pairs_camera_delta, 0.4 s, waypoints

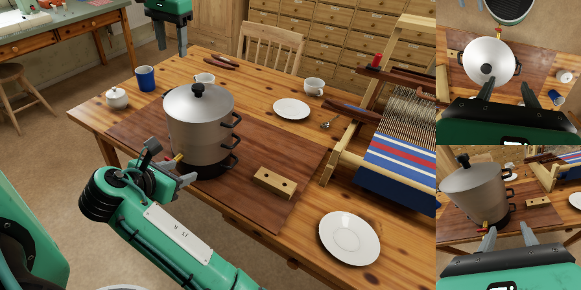R -85 61 628, 48 -10 87, 82 40 -41, 54. L -116 -246 676, -1 73 68, -82 -39 41, 58. Base. Camera 661, 0 -73 -68

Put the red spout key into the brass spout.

R: rotation rx=-0.4 ry=+0.3 rz=+0.2 | L: position x=+2 y=+0 z=+0 rotation rx=-0.1 ry=-0.4 rz=+0.4 | base forward=+0 left=+0 turn_left=+0.0
